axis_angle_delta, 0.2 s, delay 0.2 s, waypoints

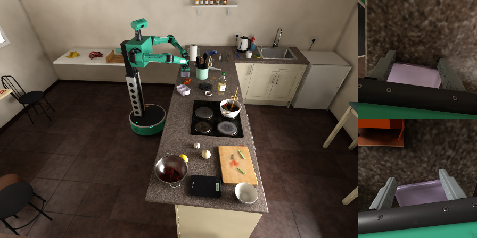R 583 167 24, -2 6 -100, -97 -22 0, 74. L 533 363 17, 0 -7 -100, 97 22 -1, 74. Base. Camera 1097 -2167 1305, -20 73 -65, 97 24 -3

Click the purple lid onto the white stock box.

right position: -0.1 0.0 -1.2; rotation: 0.37 -0.92 0.11 0.9
left position: -0.1 -0.1 -1.1; rotation: 0.31 -0.86 0.41 0.6
base: 0.0 0.0 0.0
